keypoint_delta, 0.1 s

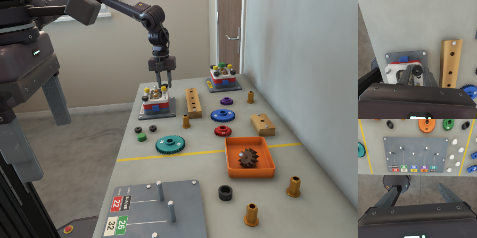R -180 156 253, 0 100 0, 14 0 -99, 110. L -97 384 999, 0 100 0, 99 0 -14, 34. Base. Camera 470, -4 49 87, 100 9 0

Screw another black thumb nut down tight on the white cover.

R500500500500500500500500500 L499500500499500527505501474 B500500500
